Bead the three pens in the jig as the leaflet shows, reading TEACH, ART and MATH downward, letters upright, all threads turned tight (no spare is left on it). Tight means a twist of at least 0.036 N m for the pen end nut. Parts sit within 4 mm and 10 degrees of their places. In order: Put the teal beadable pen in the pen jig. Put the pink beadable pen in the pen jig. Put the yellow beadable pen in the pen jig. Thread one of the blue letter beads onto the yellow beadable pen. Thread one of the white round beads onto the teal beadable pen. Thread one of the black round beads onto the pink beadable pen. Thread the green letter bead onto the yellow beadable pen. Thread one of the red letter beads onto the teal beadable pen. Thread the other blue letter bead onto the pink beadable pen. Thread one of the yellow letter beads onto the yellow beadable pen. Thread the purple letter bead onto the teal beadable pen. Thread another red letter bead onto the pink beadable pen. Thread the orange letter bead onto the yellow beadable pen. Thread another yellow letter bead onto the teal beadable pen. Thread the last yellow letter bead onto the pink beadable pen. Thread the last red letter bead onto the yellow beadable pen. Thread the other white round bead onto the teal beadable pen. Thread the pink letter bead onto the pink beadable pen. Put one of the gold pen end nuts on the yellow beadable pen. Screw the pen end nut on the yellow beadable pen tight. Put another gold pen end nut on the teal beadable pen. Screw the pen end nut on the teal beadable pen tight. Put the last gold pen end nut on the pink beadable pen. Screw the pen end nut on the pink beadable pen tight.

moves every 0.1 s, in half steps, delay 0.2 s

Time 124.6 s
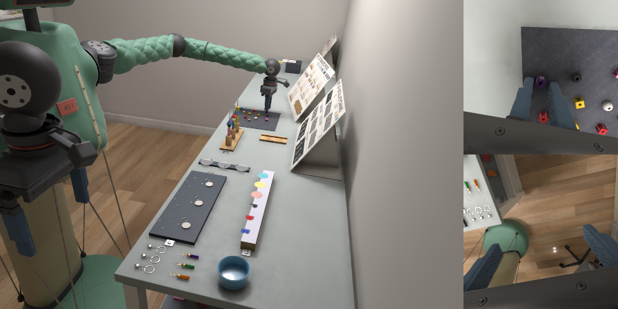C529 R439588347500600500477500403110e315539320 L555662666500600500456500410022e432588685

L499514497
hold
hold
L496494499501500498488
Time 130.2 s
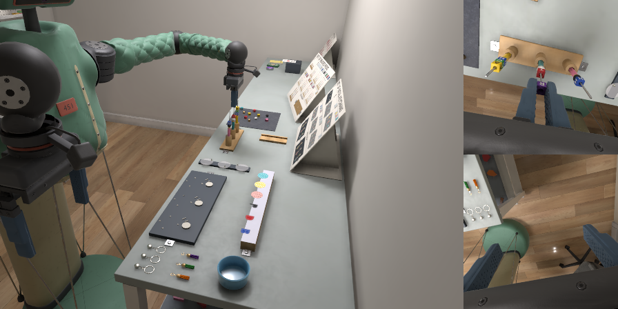C529 R438588346500600500477500403110e315539320 L509628583500600500476500403013e434585685

L498508499
L498510499
L499510502
L499508502
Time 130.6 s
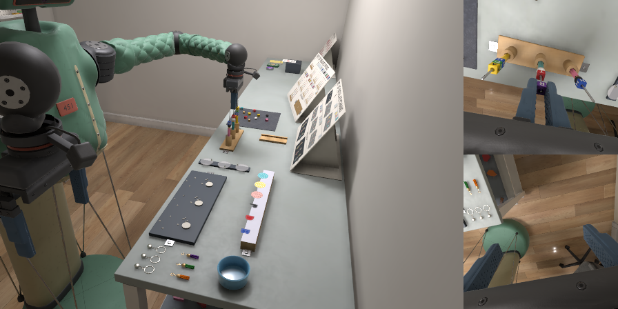C529 R438588346500600500477500403110e315539320 L509631583501600500476500403013e434585685

L497508501
L497510501
L497510501
L498508499
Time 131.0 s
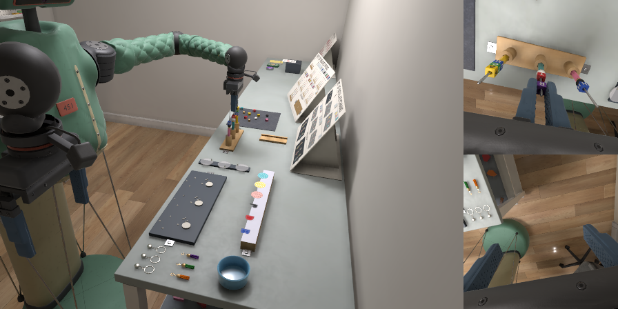C529 R438588346500600500477500403110e315539320 L509633583501600500476500403013e434585685

L498508499
L497508501
L497508501
L497508501
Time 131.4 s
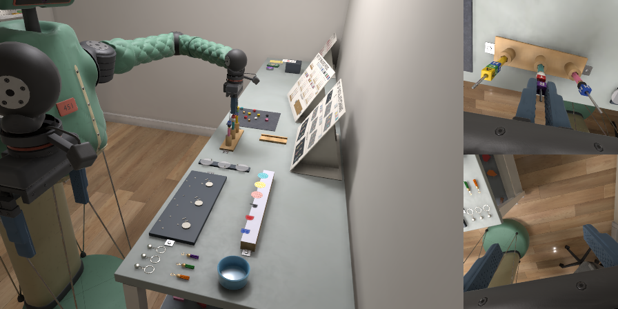C529 R438588346500600500477500403110e315539320 L509635583500600500476500403013e434586685

L499506502
L499502502
hold
L498498499
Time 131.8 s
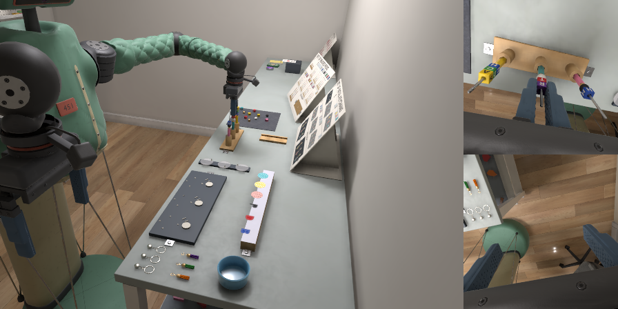C529 R438588346500600500477500403110e315539320 L509637583501600499476500403013e434586685

hold
hold
L497498501500500500510
L497498501500500500509
hold
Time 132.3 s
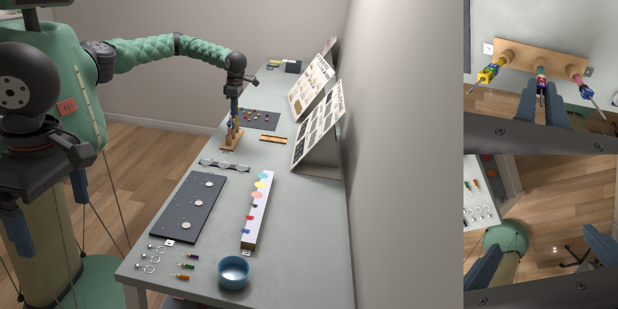C529 R438588346500600500477500403110e315539320 L509637583501600500476500403013e434586685

hold
L497494501
L497476501
L499454502
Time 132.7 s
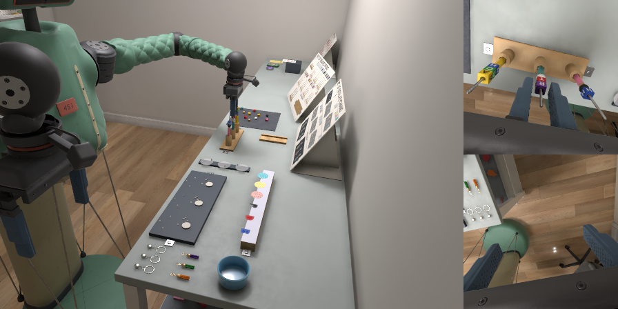C529 R438588346500600500477500403110e315539320 L509637583500600500476500403023e434586685

L499438504
L501432511
L509444537500502500500
L518462565502504501500
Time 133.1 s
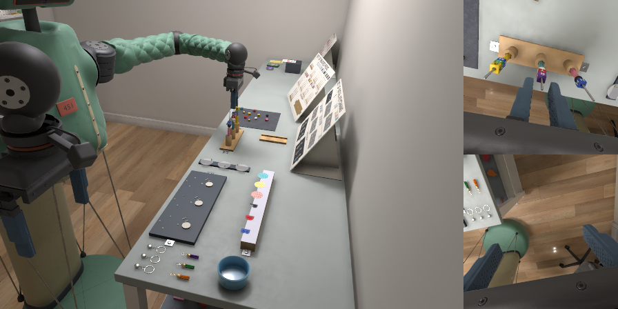C529 R438588346500600500477500403110e315539320 L509625584501600500476500403022e434584685

L523482588500508500500
L526500598500512500500
L527516600500516500500
L525530595500518500500
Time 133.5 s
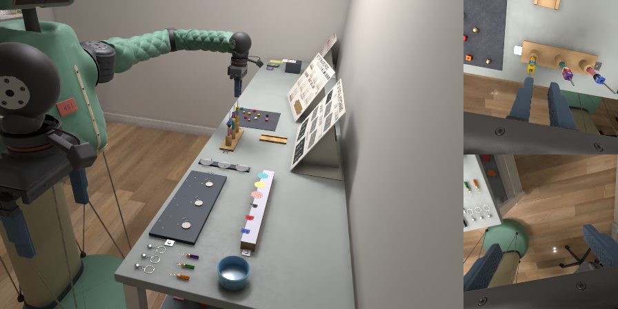C529 R438588346500600500477500403110e315539320 L513621598500600500471500404022e427582688

L525542593500518500500
L523550588502518501500
L522558586503520499500
L521564581501520498500
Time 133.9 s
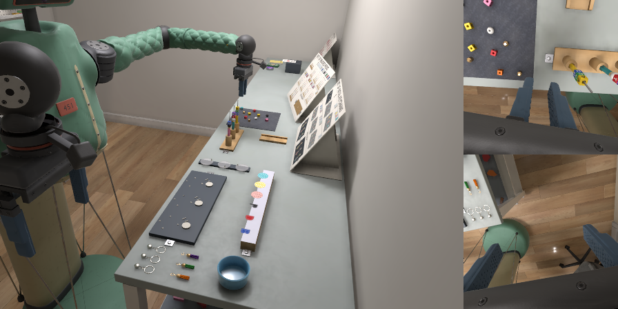C529 R438588346500600500477500403110e315539320 L520630621499600500457499410022e415580692

L520570572501516498500
L516574565500514500500
L514578558500510500500
L512576546501506498500
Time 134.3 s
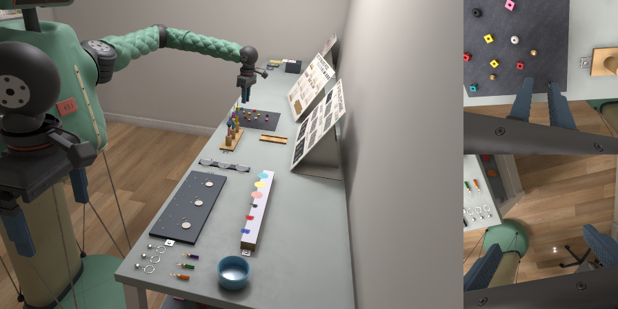C529 R438588346500600500477500403110e315539320 L524644636500600500447500415022e412579693

L506562525501504498500
L501542509
L497520501
hold
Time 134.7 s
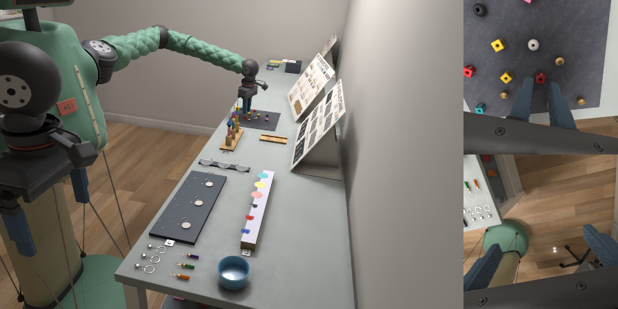C529 R439588347500600500477500403110e315539320 L527660644500600500443499418022e412580692

hold
hold
hold
hold
L499496497
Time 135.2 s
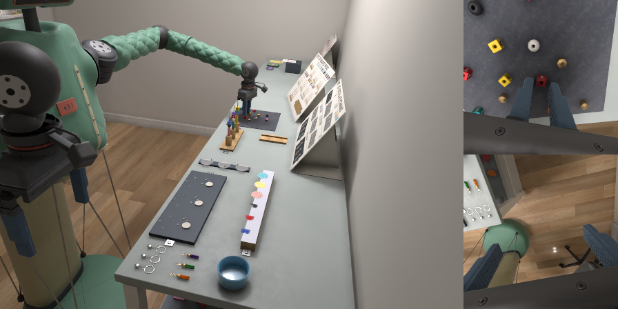C529 R438588346500600500477500403110e315539320 L526661644500600500443500418022e412580693

hold
L497496497
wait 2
L498496499
L498502499500502500500
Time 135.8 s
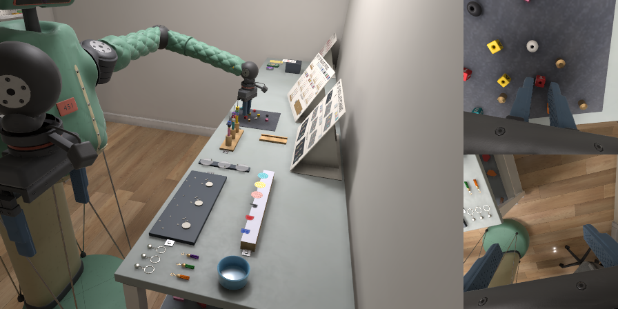C529 R438588346500600500477500403110e315539320 L526661644500600500443500418022e412580692

L498514499502506501500
L498522499502508501500
L498522499
L498514499
hold
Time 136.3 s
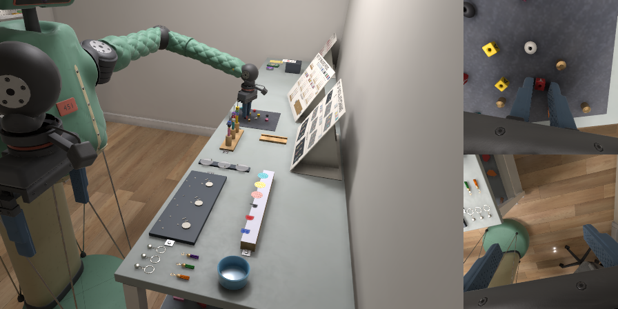C529 R438588346500600500477500403110e315539320 L526665644499600501440500420022e414581692

hold
L498496499501500498487
hold
hold
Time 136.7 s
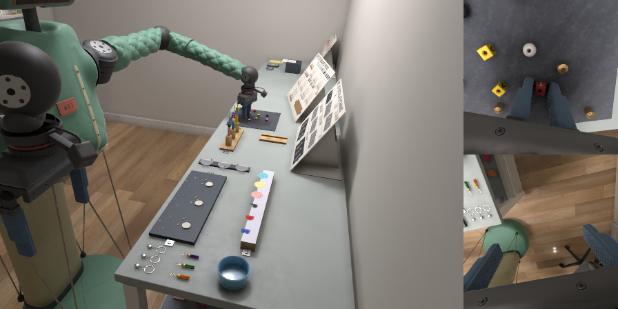C529 R438588346500600500477500403110e315539320 L526666644499600501440500420022e414581692

hold
L498494499
L498478499
L497456497
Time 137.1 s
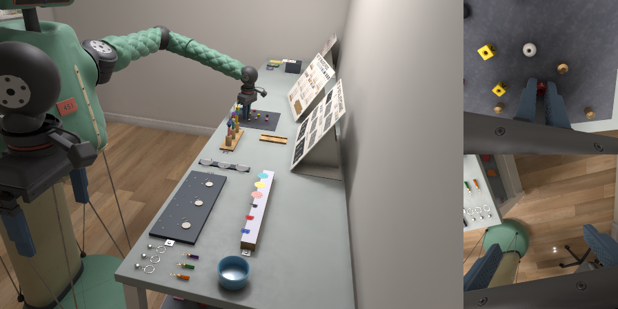C529 R438588346500600500477500403110e315539320 L526666644500600501440501420013e413581692

L492434480500498500500
L488420462500496500500
L484414448500494500505
L480416436499490502500
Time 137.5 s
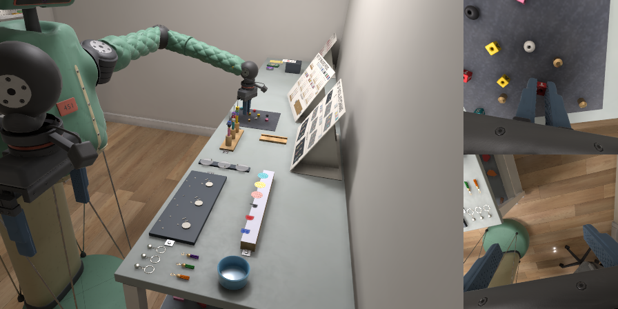C529 R438588347500600500477500403110e315539320 L526658642500600501440501420013e412580693

L480420430499488502500
L478426427500486500500
L478432423500484500500
L477436420500484500500
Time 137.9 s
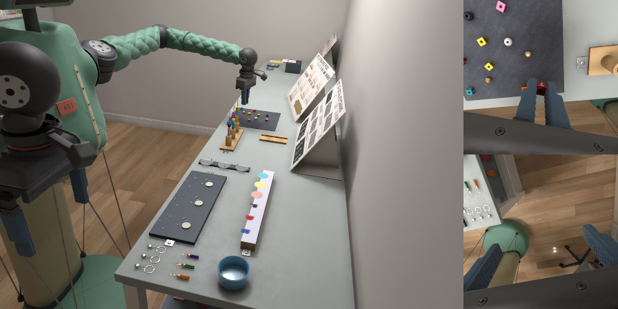C529 R438588346500600500477500403110e315539320 L522641629500600501446500416013e413580692

L475442419498484499500
L473444413498484499500
Re509498499 L473450411499484502500e558506480
L472458408499484502500
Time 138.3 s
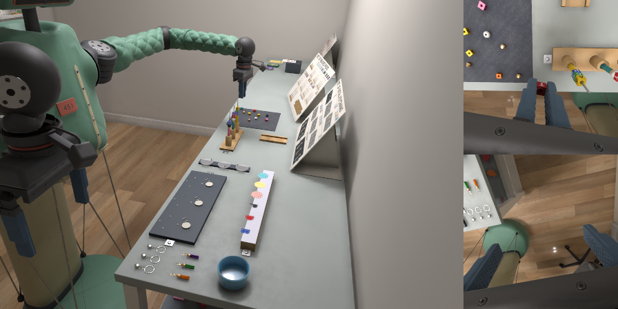C529 R438588346500600500477500403110e315539320 L517626610501600501458501409013e421582690

L470458397500482500500
L470468397500484500500
L470482401499488502500
L471490406500492500500
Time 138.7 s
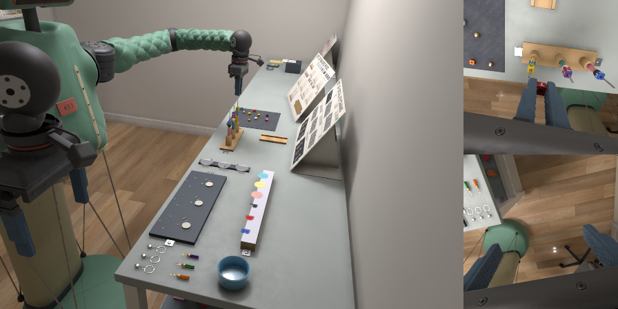C529 R438588346500600500477500403110e315539320 L511617589500600501469501405013e434583685

L473504413500494500500
L478516429e558508467
L485524457497498501500
L493526483
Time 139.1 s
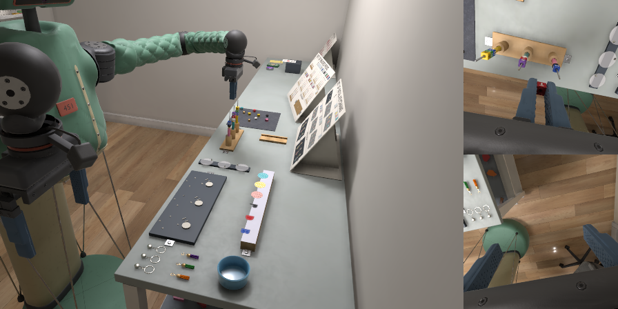C529 R439588346500600500477500403110e315539320 L506616572500600501475501403013e445585679

L496520499
L497506501
hold
hold
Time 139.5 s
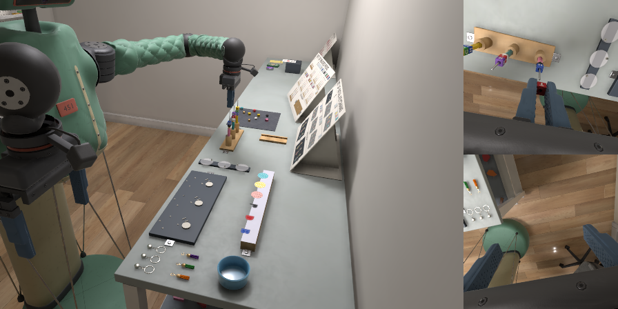C529 R438588346500600500477500403110e315539320 L504622565499600500475500403013e449586677

hold
hold
L499498504
L498498506
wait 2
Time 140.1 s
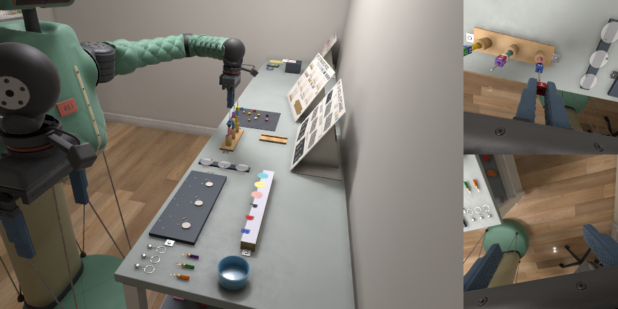C529 R438588346500600500477500403110e315539320 L505622565499600500475500403013e449586677

hold
L497500501
L497506501501500498500
L497508501
L497508501
